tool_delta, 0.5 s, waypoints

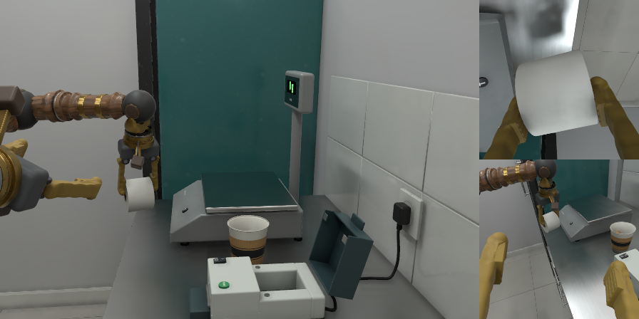R -243 152 551, 12 20 97, 90 40 -19, 100. L -244 316 1008, -12 96 26, -90 1 -43, 62. Camera 1376, 0 24 97, 100 -1 0

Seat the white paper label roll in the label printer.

R500500500 L617445392502524448492
